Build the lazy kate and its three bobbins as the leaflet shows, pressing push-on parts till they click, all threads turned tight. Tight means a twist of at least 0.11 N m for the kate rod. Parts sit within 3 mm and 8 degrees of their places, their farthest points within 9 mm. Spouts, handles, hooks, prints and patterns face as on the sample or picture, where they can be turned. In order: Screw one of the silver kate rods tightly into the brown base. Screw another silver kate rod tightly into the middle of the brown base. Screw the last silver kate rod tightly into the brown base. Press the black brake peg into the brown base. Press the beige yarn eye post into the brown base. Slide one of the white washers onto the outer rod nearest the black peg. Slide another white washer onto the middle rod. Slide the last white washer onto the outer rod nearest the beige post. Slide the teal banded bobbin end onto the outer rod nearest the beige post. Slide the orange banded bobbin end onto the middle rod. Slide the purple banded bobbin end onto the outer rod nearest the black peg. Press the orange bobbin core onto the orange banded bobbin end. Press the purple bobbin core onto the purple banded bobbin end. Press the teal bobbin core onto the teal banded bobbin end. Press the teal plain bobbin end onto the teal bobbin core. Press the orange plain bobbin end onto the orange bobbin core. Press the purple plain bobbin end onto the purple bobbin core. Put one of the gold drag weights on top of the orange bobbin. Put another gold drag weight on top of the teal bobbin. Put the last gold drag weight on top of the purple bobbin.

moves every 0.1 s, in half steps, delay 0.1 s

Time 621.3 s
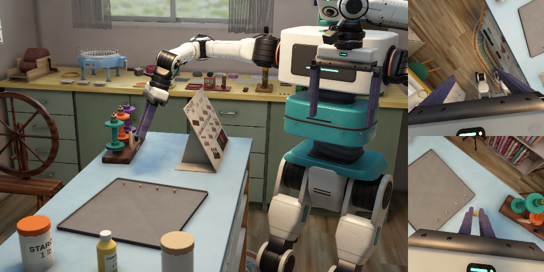C519 R444629628465593486464501593018e494566706 L582583521500600500418500557128e655528514

R468482603502504501500e556520545
R469480601502504501500e551516537
R467478601500504500500e545516529
R469476601500506500500e539514522
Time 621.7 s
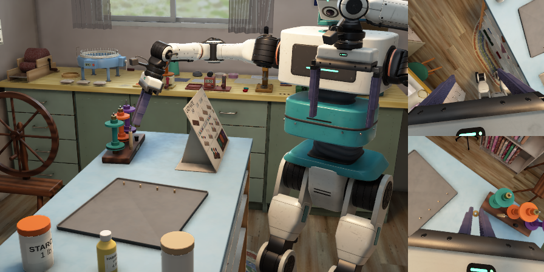C519 R437625651465593487467501594018e507571716 L582583521500600500418500557128e655528514

R469474601502506501500e532510518
R469472599e525506513
R467470599502504501500e516504508
R467474599e511500506
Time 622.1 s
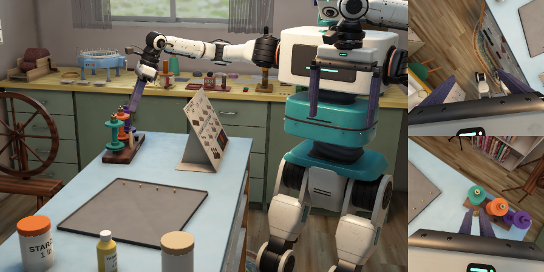C519 R430619674465593488470501595018e515574721 L582583521500600500418500557128e655528514

R467480601500504500500e509496505
R468486603500506500500e504500501
R469492601502506501500
R471498589
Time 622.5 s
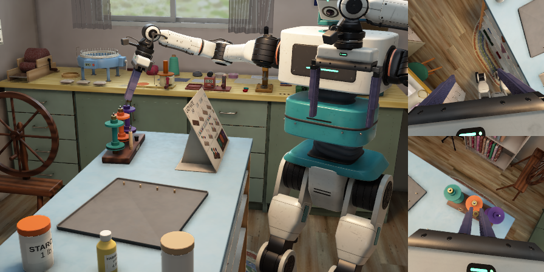C519 R422614697465593489473502596018e516574721 L582583521500600500418500557128e655528514

R475500576502504501500
R481500553
R488500534
R493500521
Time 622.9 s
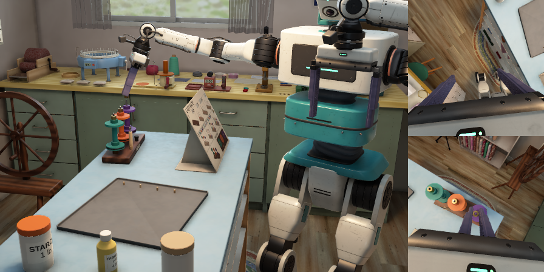C519 R418615712464593490475501597018e514572721 L582583522500600500418500557128e655528514

R496500511
hold
hold
hold
hold
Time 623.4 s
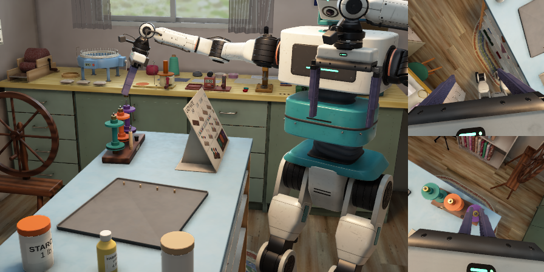C519 R417615714464593490476501597018e514571720 L582583521500600500418500557128e655528514

hold
R500510500e501512498
R498520499
R498526499
R500526500
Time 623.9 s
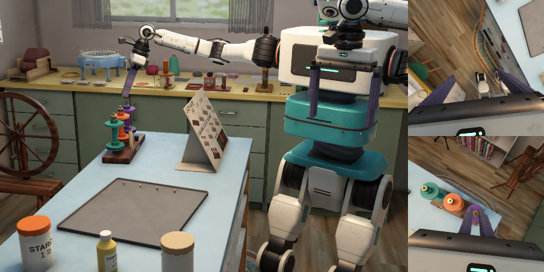C519 R417617714464593490476501597018e514573720 L582583521500600500418500557128e655528514

R500524500
R502522501
R500514500
R500508500500500500514
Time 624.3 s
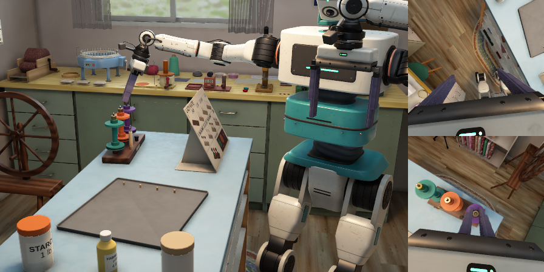C519 R417622714464593490476501597018e515574720 L582583521500600500418500557128e655528514

R500504500
hold
hold
hold
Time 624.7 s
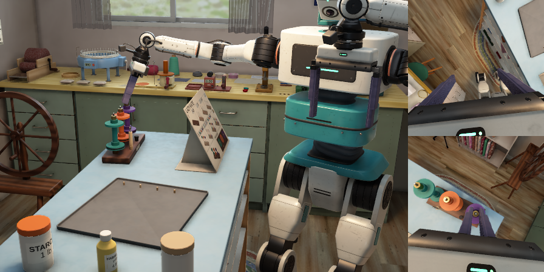C519 R417624714464593490476501597018e515574720 L582583521500600500418500557128e655528514

hold
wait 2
R513492494
R526480488
R543466481
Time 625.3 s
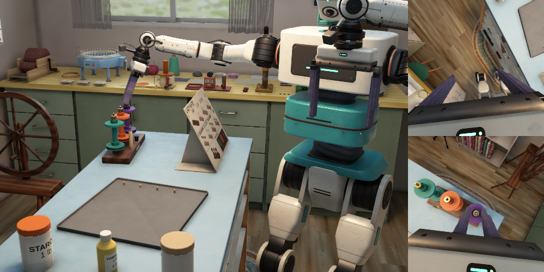C519 R418623713464593490475500597032e516574721 L582583521500600500418500557128e655528514

R558458474500500500540e543508517
R566452470500500500540e545510516
R566452468500500500540e540504514
R556458473499500497540
